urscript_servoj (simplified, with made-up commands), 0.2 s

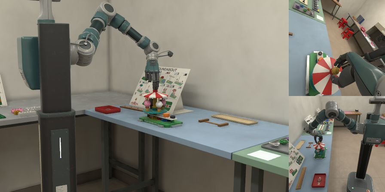R joints 136 29 106 99 7 65 -59, 108 -576 191, 1 0 -100, -90 43 -1, 32, tips 15 23 124, 23 71 125, 6 71 125, -10 41 66, -22 39 59. Torso joints 655. Base. Camera -1556 307 424, 89 -44 -15, -44 -90 0
servoj([2.3653, 0.5120, 1.8510, 1.7225, 0.1160, 1.1273, -1.0308])
rq_move(169)
set_thumb([0.015, 0.023, 0.124])
set_index([0.023, 0.071, 0.125])
set_middle([0.006, 0.071, 0.125])
set_ring([-0.010, 0.041, 0.066])
set_little([-0.022, 0.039, 0.059])
set_torso([0.655])
set_base([0.000, 0.000, 0.0000])

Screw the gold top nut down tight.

servoj([2.4092, 0.3974, 1.8830, 1.9249, -0.0615, 0.7628, -1.2859])
set_thumb([0.015, 0.024, 0.124])
set_index([0.023, 0.070, 0.125])
set_middle([0.006, 0.070, 0.125])
set_ring([-0.010, 0.040, 0.066])
set_little([-0.021, 0.039, 0.059])
set_base([0.000, 0.000, 0.0002])
